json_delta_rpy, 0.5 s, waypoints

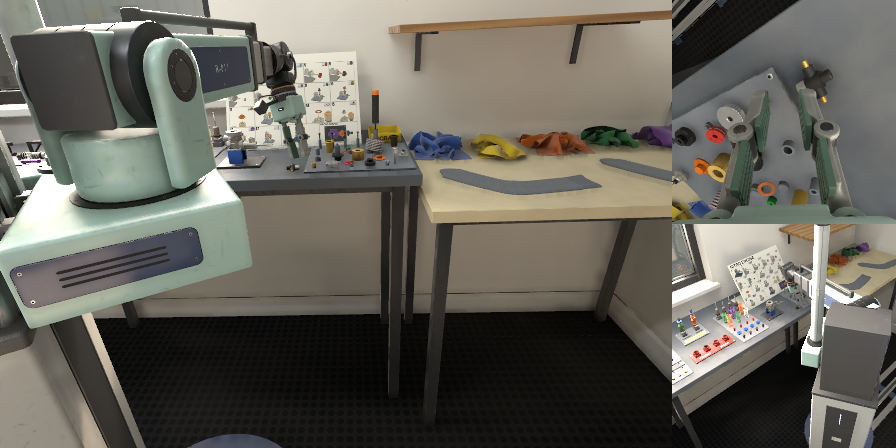R 411 374 899, 7 -29 -95, -52 80 -29, 24. Base. Camera 68 -543 1161, 39 81 -44, 89 -45 -5

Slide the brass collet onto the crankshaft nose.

{"arm": {"position": {"x": 23.5, "y": -14.8, "z": 10.9}, "rotation": {"roll": 21.7, "pitch": -22.5, "yaw": -45.0}}}
